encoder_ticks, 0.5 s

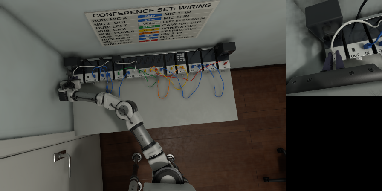R joints -27 90 -107 57 64 -70 87, 748 556 81, 57 8 -82, 13 -99 0, 10. Torso joints 676. Base. Camera 489 109 1319, 13 1 -99, 4 -100 0
1737,3076,825,2697,2774,1255,3034,10,676,0,0,2048

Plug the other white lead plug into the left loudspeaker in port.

1732,3067,824,2687,2768,1261,3032,0,676,0,0,2048
